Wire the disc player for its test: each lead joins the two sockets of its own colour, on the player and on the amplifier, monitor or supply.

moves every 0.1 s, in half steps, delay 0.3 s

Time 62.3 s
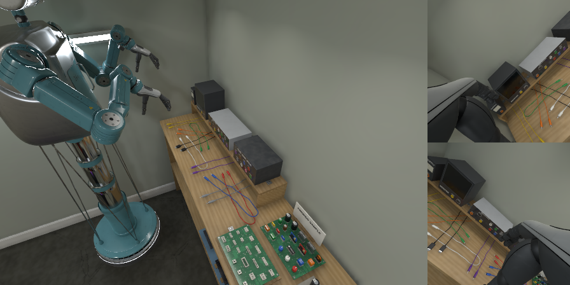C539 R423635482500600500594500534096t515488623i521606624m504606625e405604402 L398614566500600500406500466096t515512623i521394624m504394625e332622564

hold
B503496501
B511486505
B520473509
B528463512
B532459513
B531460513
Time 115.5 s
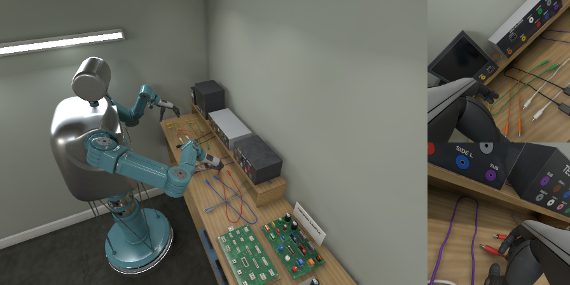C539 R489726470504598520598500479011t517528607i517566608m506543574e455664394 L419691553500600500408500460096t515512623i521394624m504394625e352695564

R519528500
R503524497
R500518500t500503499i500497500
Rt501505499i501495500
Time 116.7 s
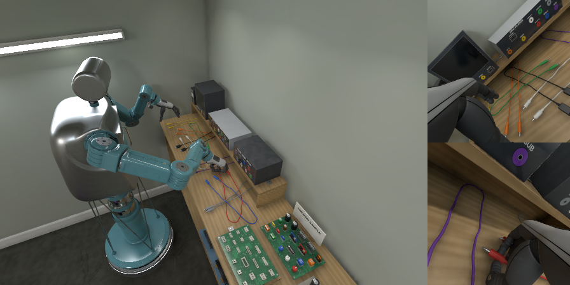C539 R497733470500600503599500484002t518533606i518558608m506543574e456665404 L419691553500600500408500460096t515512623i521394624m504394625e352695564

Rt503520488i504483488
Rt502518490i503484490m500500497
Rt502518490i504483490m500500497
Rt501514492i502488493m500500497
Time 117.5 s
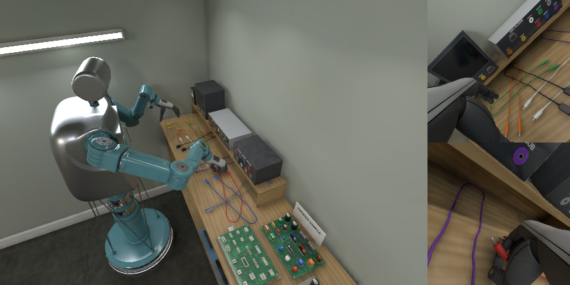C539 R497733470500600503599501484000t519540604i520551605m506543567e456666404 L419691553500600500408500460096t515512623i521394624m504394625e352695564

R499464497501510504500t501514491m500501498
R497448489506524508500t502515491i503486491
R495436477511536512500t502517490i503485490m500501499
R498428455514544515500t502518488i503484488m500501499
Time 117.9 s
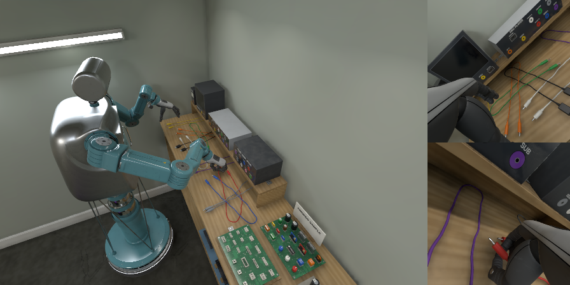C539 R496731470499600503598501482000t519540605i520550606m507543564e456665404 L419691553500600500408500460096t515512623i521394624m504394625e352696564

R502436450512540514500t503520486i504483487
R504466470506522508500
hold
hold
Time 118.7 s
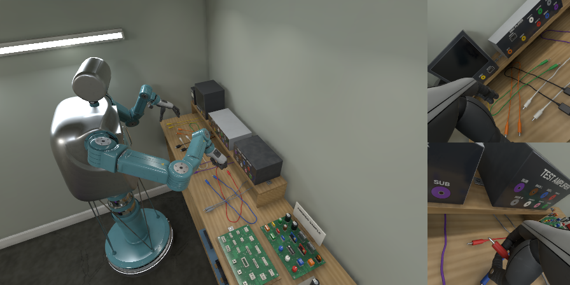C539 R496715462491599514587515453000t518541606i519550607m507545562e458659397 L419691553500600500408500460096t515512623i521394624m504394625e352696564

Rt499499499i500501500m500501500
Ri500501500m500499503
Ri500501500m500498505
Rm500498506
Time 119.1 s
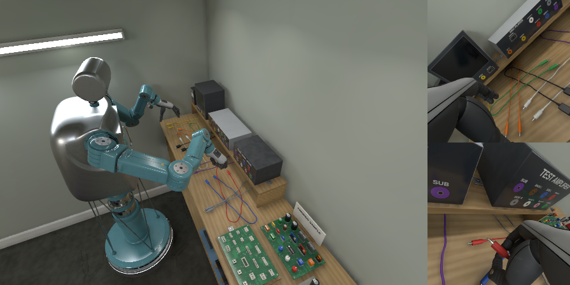C539 R496715462491599514587515453000t518540606i520550607m507546559e458659396 L419691553500600500408500460096t515512623i521394624m504394625e353696564

Rt501506497i501495497m500499505
Rt502514491i503488491
Rt503518488i504484488m500500499
Rt502513491i503489492m500500497
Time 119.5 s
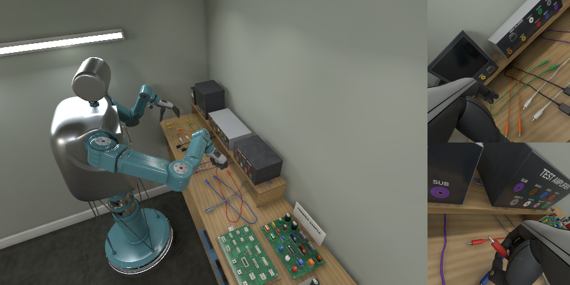C539 R496715462491599514587515453000t517539605i520552607m507544565e458659396 L419691553500600500408500460096t515512623i521394624m504394625e352696564

Rt501509494i502493495
Rt501504497i502497498m500500497
Rt500499500i500501501m500501497
Rt500498500i500502501m500501498
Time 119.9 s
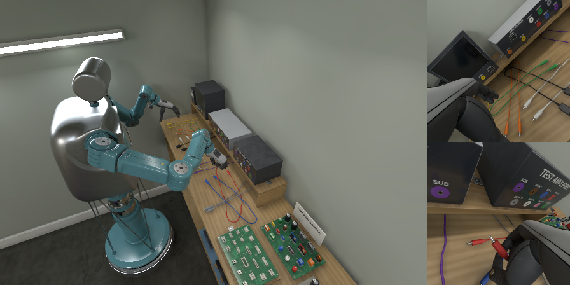C539 R496715462491599514587515453000t518540605i520551606m507544564e458659397 L419691553500600500408500460096t515512623i521394624m504394625e352696564

Ri499502501m500500502
Rt500501499i500499499m500499505
Rt502510494i502491494
Rt503517489i504484488m500500502
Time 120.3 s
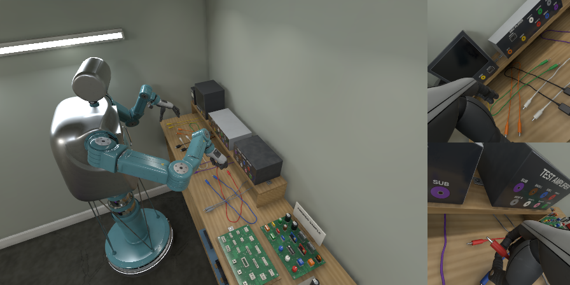C539 R496715462491599514587515453000t518539605i520552607m507545561e458659397 L419691553500600500408500460096t515512623i521394624m504394625e352696564

Rt503518489i504485489m500501498
Rt502513492i503489493m500500497
Rt503517489i504485490m500500497
Rt503518488i504484489m500501498
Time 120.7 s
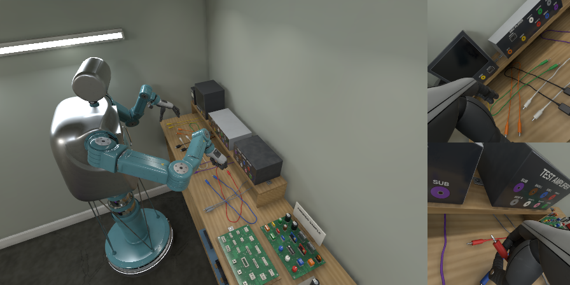C539 R496715462491599514587515453000t518540604i520550605m507544566e458659397 L419691553500600500408500460096t515512623i521394624m504394625e352696564

Rm500501499
Rt503519487i504484488
Ri504483488
Rt503519487
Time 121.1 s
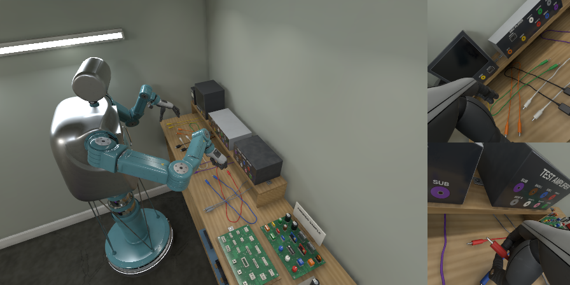C539 R496715462491599514587515453000t518540605i520550606m507545562e458659397 L419691553500600500408500460096t515512623i521394624m504394625e352696564

R499508502500496500500i504483487
R500520506499490497500t503517488i504485489m500500499
R501532515499480496500t502513491i503489492m500501497
R500538525498468493500t501510494i502491494
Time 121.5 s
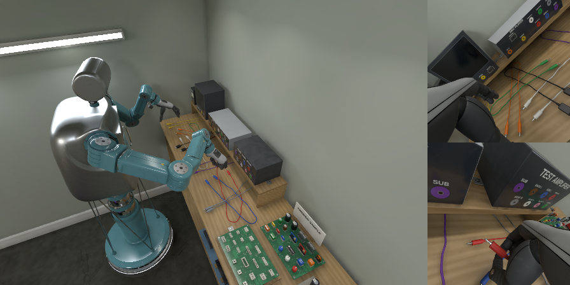C539 R496715462491599514587515453000t518541606i519550607m507545562e458659397 L419691553500600500408500460096t515512623i521394624m504394625e352696564

R496540537499460491500t503517488i504485488m499500500
R493538546499456491500t503519486i504483486m500499502
R493532553501454490500t503520486
R493528554501454490500i504482486
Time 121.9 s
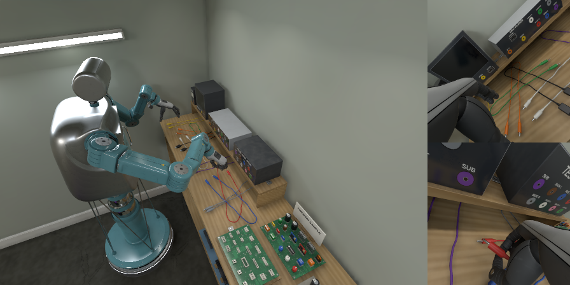C539 R496722466492599511594511469000t518540606i519550607m507546560e457661397 L419691553500600500408500460096t515512623i521394624m504394625e352696564

R489524553503456490500m500500501e501504517
R488520549502460492500
R491512539502470494500t503517488i504485488m500500499
R493510529501478496500t502513491i503489492m500501498
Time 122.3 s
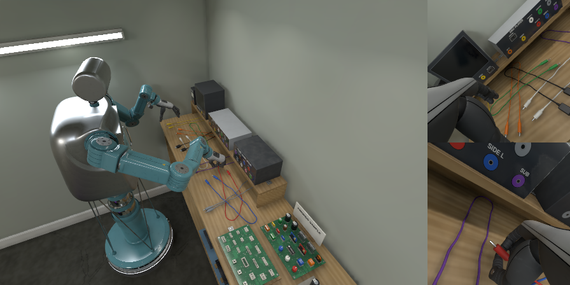C539 R494729476495599509600504501000t518541606i520550607m507545562e456664401 L419691553500600500408500460096t515512623i521394624m504394625e353696564

R496510518503488497500t501508494i502493495m500501497
R498512506t501506496i501495497
R500510500500500500500t502513491i503489492m500499501
R500506500t503519486i504484487m500499503
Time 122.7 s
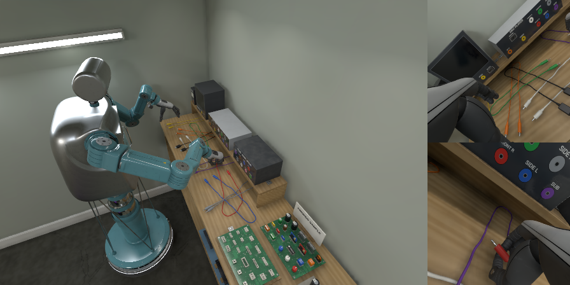C539 R493731484497600509598500522000t518541606i519550607m507546561e456665404 L419691553500600500408500460096t515512623i521394624m504394625e353696564

Rt502515490i503488491m500500502
R500502500t501503496i501501497m500499506
Rt500491501i498513500m500498510
Rt500487501i498516501m500498511
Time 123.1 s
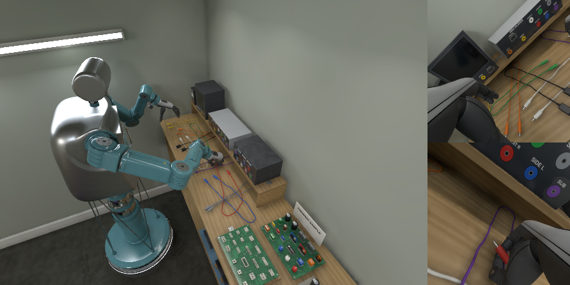C539 R493733484498599510597500522000t517541606i519550607m507545561e456666404 L419691553500600500408500460096t515512623i521394624m504394625e353696564

Rt500486502m499500510
Rt500492501i499507501
Rt500495501m500500502
hold
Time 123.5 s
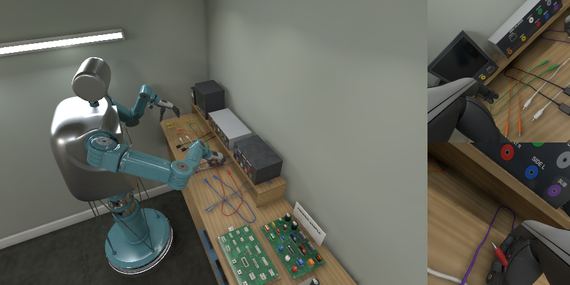C539 R493733484498599510598500522006t518532606i518563607m507543571e456666404 L419691553500600500408500460096t515512623i521394624m504394625e353696564

Rt499498500i500499500
Ri500499500
hold
Rt500501500i500499500
Rt500505499i500496499m500500498
Rt501508497i501493497m500500497
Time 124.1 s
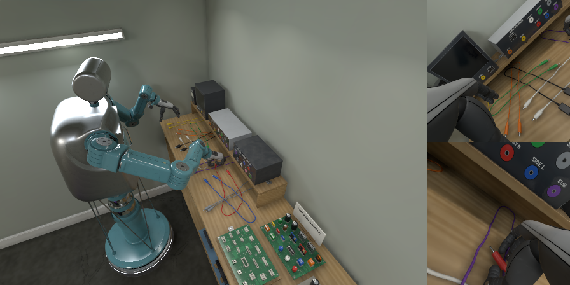C539 R493733484498599510598500522014t517526606i518566608m506543575e456666404 L419691553500600500408500460096t515512623i521394624m504394625e353696564

Rm500500497
R500498500t500498501i499504501m500500501
R500490500502500501500
R500476500504500501500i499505502
R496474501506500502500t500499501i500501501
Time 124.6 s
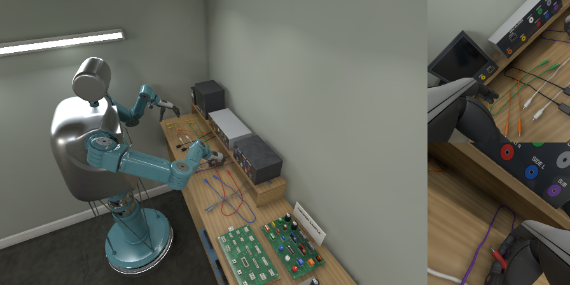C539 R493733484498599510598500522004t518532604i518560605m507543572e456666404 L419691553500600500408500460096t515512623i521394624m504394625e353696564

R487480500506500502500
R484486499508500501500
R482488498508500501500
R481488500508500502500
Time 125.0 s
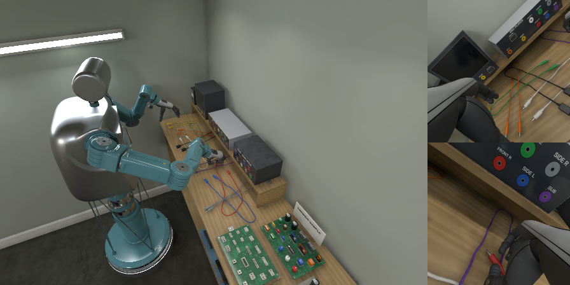C539 R492729485497599513598500522011t517528606i517566608m507543574e456665403 L419691553500600500408500460096t515512623i521394624m504394625e353696564

R483486501508500502500
R487490500506500502500
hold
hold
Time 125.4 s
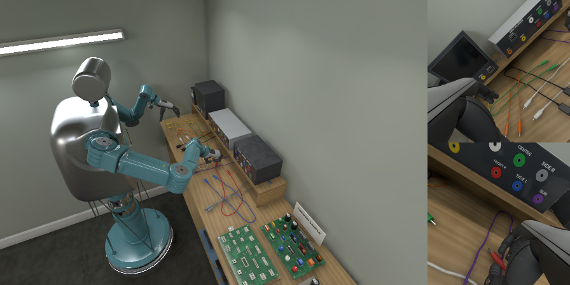C539 R488726485496598518598500522011t517529606i518566608m507543574e456665399 L419691553500600500408500460096t515512623i521394624m504394625e353696564

hold
R509504497494514500500i500499500
R519510494488528498500t500504498i500496498m500500499e503500535
R521512494486536498500t500502500i500498500m500500501
R521514494486534498500t501505498i501496498m500500499
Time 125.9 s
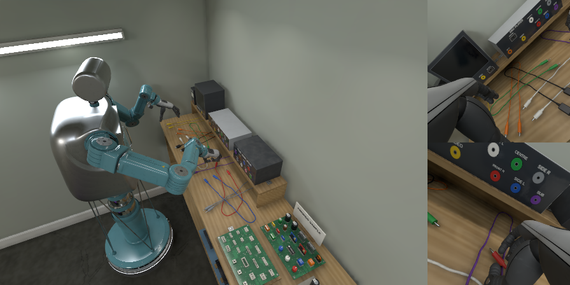C539 R487726485495598520598500522011t517529606i518566608m507543574e456665398 L419691553500600500408500460096t515512623i521394624m504394625e353696564

R514520496492522499500t501508497i501492497m500500497
R509526499t500499500i500499500m500501500
R504524499t499497502i499503502m500500502
R500518500t500497503i500500503
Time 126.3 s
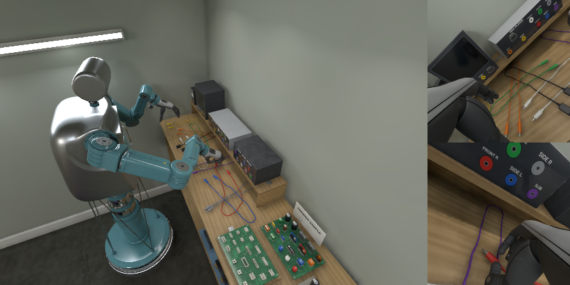C539 R491728483500599512600500500007t518531606i518563607m507543574e456666406 L419691553500600500408500460096t515512623i521394624m504394625e352696564

R498510499t500497501i500496501
R500504500
Ri501495500
Ri501495500
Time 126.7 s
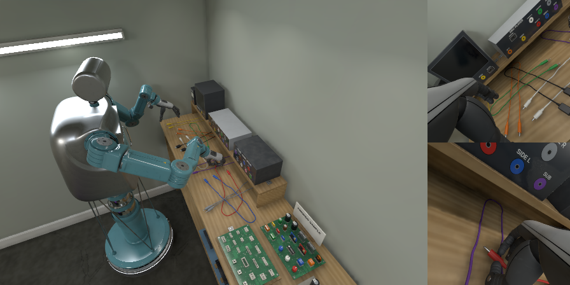C539 R492733483500599511600500496006t517532606i518562608m507543574e455668408 L419691553500600500408500460096t515512623i521394624m504394625e352696564

Ri501495500
Ri500495500
Ri500497500
Rt500508497i501493496m500500498
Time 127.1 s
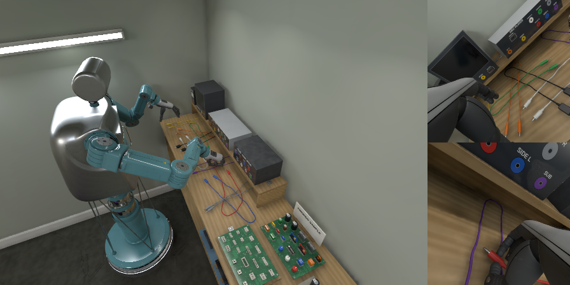C539 R493733483501599511600500496005t518530606i519557608m507543574e455668408 L419691553500600500408500460096t515512623i521394624m504394625e352696564

Rt501516493i503487491m500500497
Rt502522489i504482486m500500497
Ri504482487m500500497
R498504499t503520489i505481487m500500497
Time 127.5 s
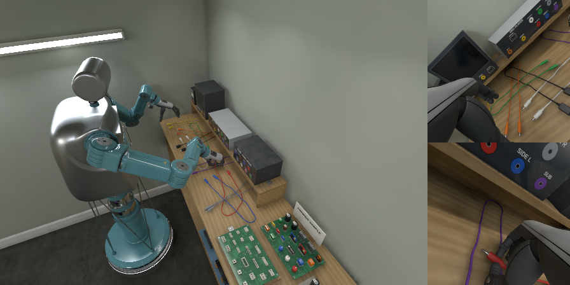C539 R493733483501599511600500496003t518530606i519554608m507543574e455668408 L419691553500600500408500460096t515512623i521394624m504394625e352696564

Rm500500497
Ri505480486m500500497
Rt503520488m500500497
R496504499
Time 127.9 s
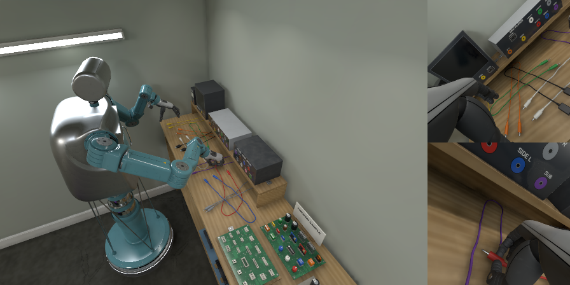C539 R492733483501599511600500496000t517534606i519554608m507543570e455668408 L419691553500600500408500460096t515512623i521394624m504394625e352696564

R491496495499504502500m500500497
R482488490499508504500
R480472485502520507500
R480458477505530512500i505479485m500501498e508484490
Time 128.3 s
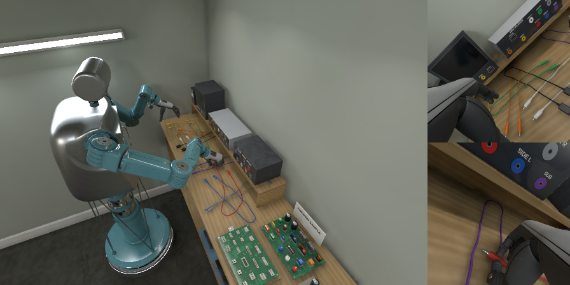C539 R492732483501599511600500496000t517535606i519554608m507543567e455668408 L419691553500600500408500460096t515512623i521394624m504394625e352696564

R489446463506540515500
R497442453506542515500
R500460466505528510500
R501484485
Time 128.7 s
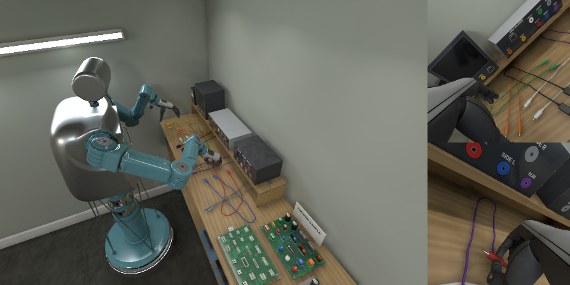C539 R488727480497599512598505483000t517535606i519554608m507544564e456667406 L419691553500600500408500460096t515512623i521394624m504394625e352696564

R501498498499502502500
hold
hold
R517464455504522506500
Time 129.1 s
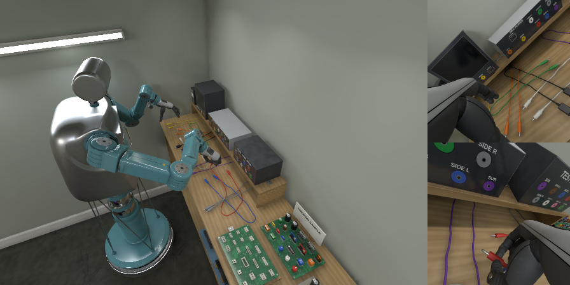C539 R488719473493598517593513464000t517535606i519554608m507544563e456664402 L419691553500600500408500460096t515512623i521394624m504394625e353696564

R535430406511546512500e502466429
R555412371516556516500e498454405
R565414359516556516500e489454404
R570424363517554514500e482458414
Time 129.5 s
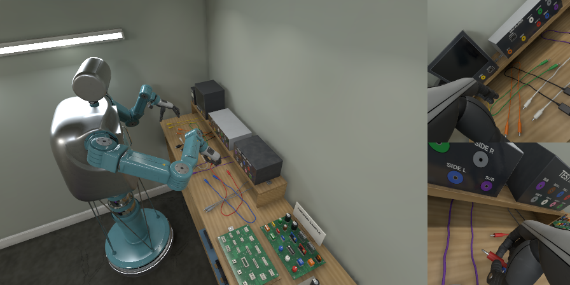C539 R489717471492598518590515459000t517535606i519554608m507544563e457663400 L419691554500600500408500460096t515512623i521394624m504394625e353696564

R569438373518552510500e481464431
R558458399516548507500
R544476428515542505500
R529492461511534504500
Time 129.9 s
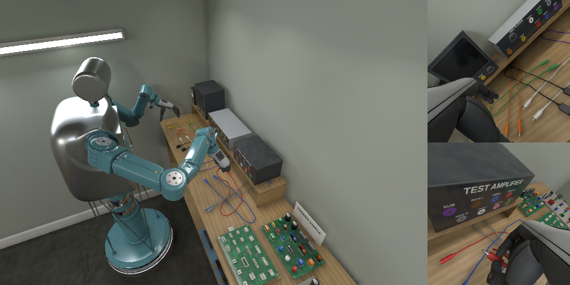C539 R501699443492594533565530430000t517535606i519554608m507544563e455654381 L419691553500600500408500460096t515512623i521394624m504394625e353696564

R521502486508524501500
R528504505502514501500
R537502516500504500500
R534500518
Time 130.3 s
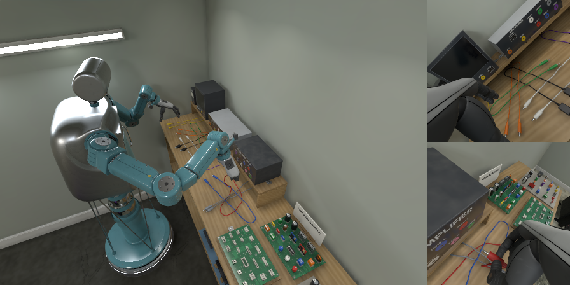C539 R511693427500589545540541418000t517535606i519554608m507544563e452651374 L419691553500600500408500460096t515512623i521394624m504394625e352696564

R522500509
R511500504
hold
hold
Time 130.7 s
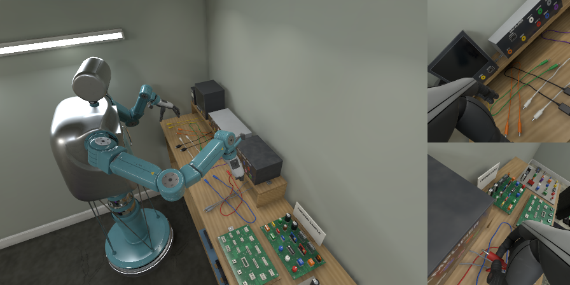C539 R518693430502589546535542416000t517535606i519554608m507544563e455651379 L419691553500600500408500460096t515512623i521394624m504394625e352696564

hold
hold
hold
R511500504499504504500
R521500507498508506500
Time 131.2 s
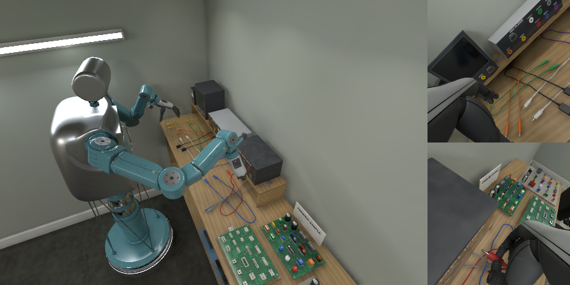C539 R519693430503589546535542416000t517535606i519554608m507544563e455651381 L419691553500600500408500460096t515512623i521394624m504394625e352696564

R520498509496506505500
R515498505
R511500504
R511500504
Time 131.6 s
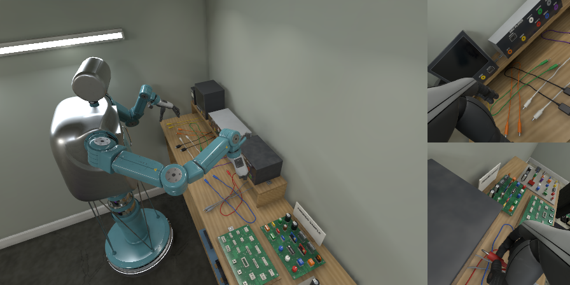C539 R522694431502589545531542415000t517535606i519554608m507544563e457651384 L419691553500600500408500460096t515512623i521394624m504394625e352696564

hold
R507500504
hold
hold
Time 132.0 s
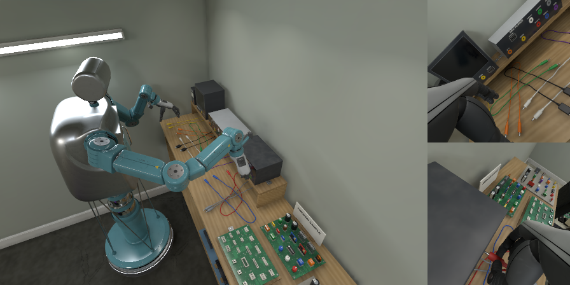C539 R524693431501590544531542414000t516535606i519554609m507544563e458650388 L419691553500600500408500460096t515512623i521394624m504394625e352696564

hold
R497500501
R489500496
R480500491
R475500488
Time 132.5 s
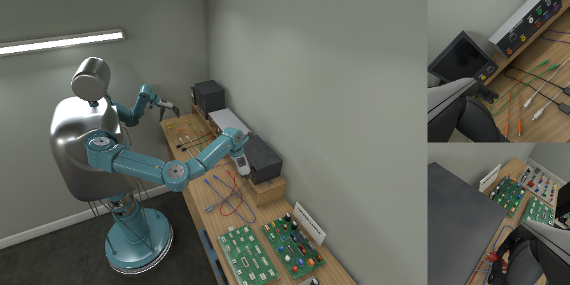C539 R524693431502590544531541414000t516535606i519554609m507544563e458650388 L419691553500600500408500460096t515512623i521394624m504394625e352696564

R482500492
hold
hold
hold
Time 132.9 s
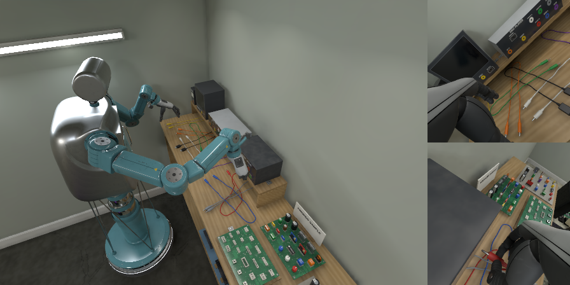C539 R520693430502590544531542415000t517535606i519554609m507544563e456651384 L419691553500600500408500460096t515512623i521394624m504394625e352696564

hold
hold
R509500505504498493500
R518498510507498485500
R518500508506498487500
